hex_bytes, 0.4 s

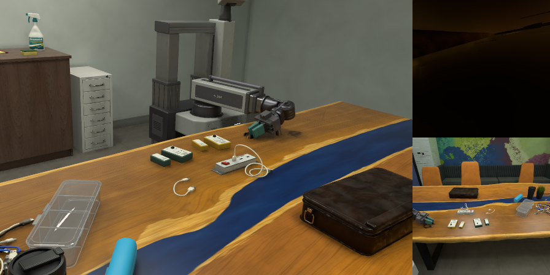R 222 518 1562, -77 39 -51, 55 0 -84, 14. Base. Camera 545, 2 33 94, 100 -6 0

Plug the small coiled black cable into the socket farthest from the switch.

800800800800800800FDC800800800
